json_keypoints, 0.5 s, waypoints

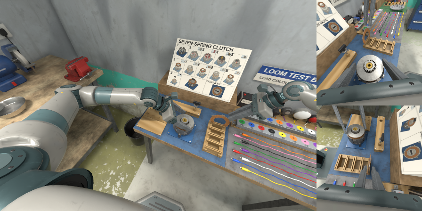R 633 -193 119, 4 50 -86, 100 -9 0, 18. L 549 29 90, 30 -64 -71, -90 -43 1, 100. Base. Camera 130 27 633, 63 24 -74, 35 -94 0
{"right": {"points": [627.6, -253.6, 222.2, 613.9, -191.8, 118.5, 651.7, -195.1, 118.5]}, "left": {"points": [513.3, 105.9, 175.0, 494.7, 3.6, 90.2, 603.3, 54.8, 89.5]}, "base": [0.0, 0.0, 0.000]}

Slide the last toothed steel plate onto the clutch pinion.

{"right": {"points": [627.7, -253.6, 222.2, 614.0, -191.8, 118.5, 651.8, -195.0, 118.5]}, "left": {"points": [512.9, 106.8, 160.4, 498.1, 6.3, 75.6, 599.2, 54.0, 75.1]}, "base": [-0.2, 0.0, 0.000]}
